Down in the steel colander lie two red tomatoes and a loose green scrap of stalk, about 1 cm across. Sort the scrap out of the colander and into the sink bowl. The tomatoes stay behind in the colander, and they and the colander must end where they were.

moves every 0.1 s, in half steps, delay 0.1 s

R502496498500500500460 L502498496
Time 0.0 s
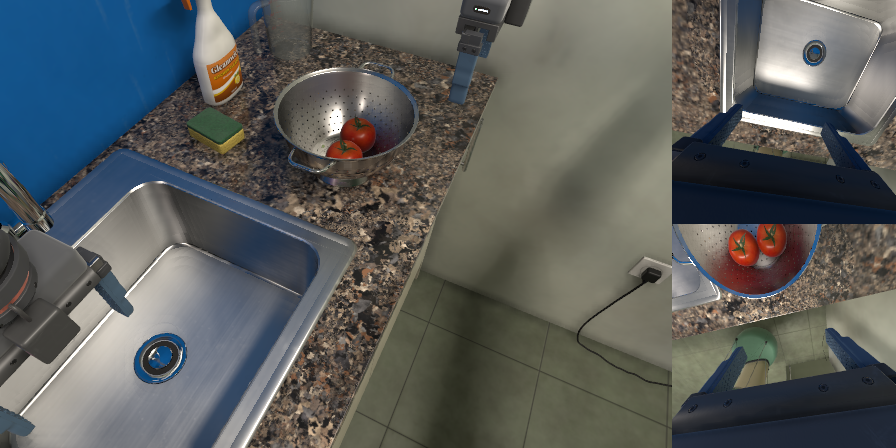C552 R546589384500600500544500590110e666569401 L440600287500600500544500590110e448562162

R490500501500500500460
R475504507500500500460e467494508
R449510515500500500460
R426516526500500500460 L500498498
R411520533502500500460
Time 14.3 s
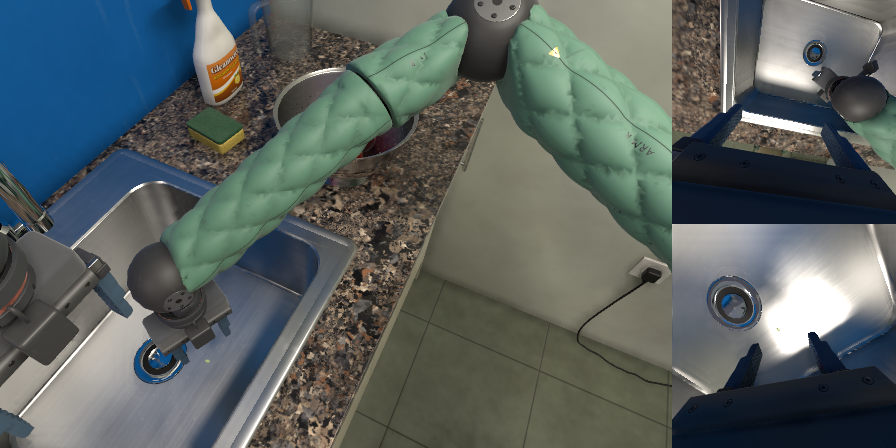C552 R448669323500600500578500563085e552566379 L440600287500600500544500590110e448561162

R525400524500500500525e533468513
R525402526e533468511
R523404526
R523402526
R523402524e529474505
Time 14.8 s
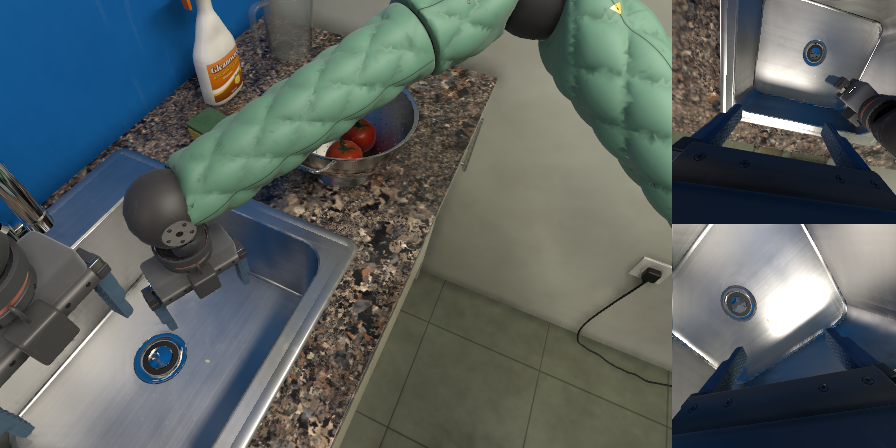C552 R454644330499600500578501563110e565555383 L440600287500600500544500590110e448561162

R522406522e526472503
R520416520e520478502
R516436516
R511452511
R506472503
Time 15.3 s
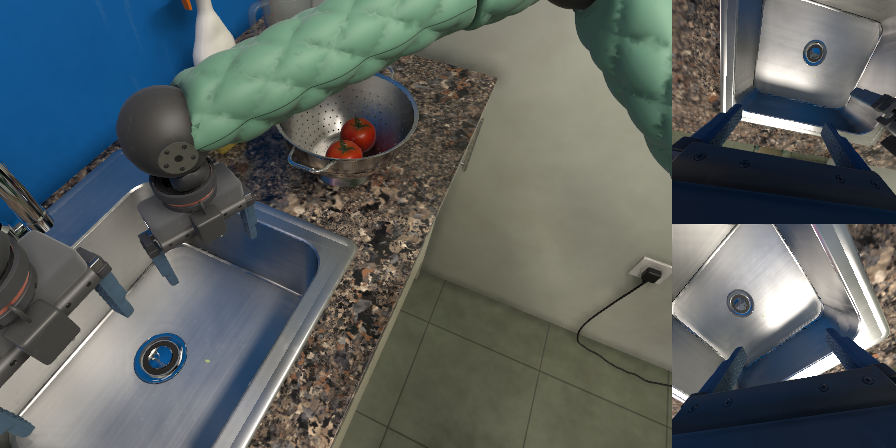C552 R458625335499600500578501563110e574548385 L440600287500600500544500590110e448561162

R504486500
hold
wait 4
R502498496
hold
hold
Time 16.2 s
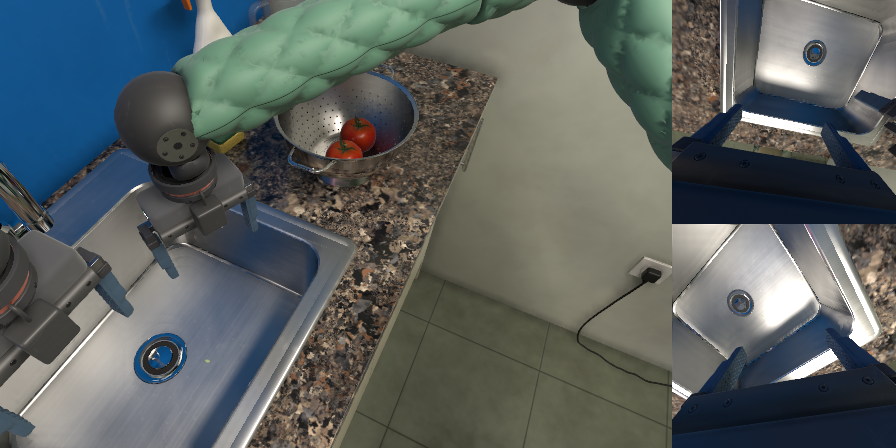C552 R459623335500600500578500563110e574547385 L440600287500600500544500590110e448561162

hold
hold
hold
hold
hold
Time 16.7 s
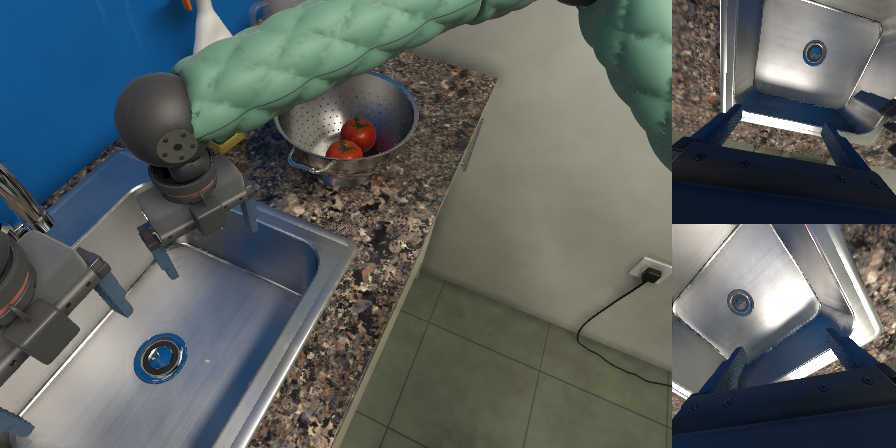C552 R459623335500600500578500563110e574547385 L440600287500600500544500590110e448561162

hold
hold
hold
hold
hold
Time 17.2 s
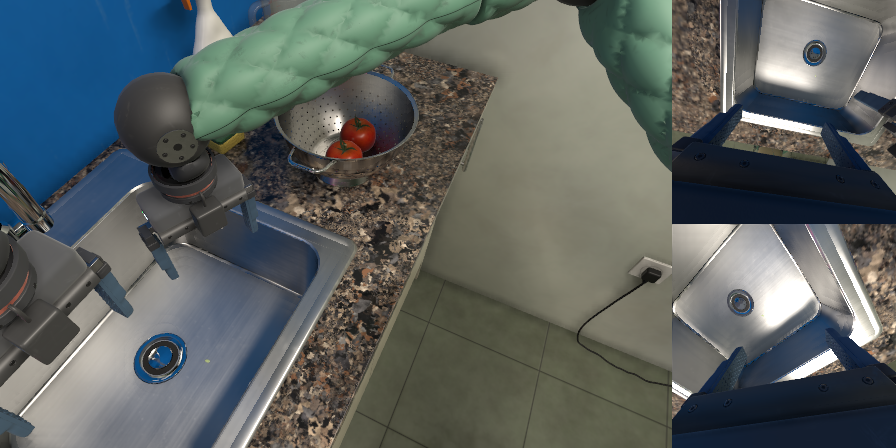C552 R459623335500600500578500563110e574547385 L440600287500600500544500590110e448561162

done
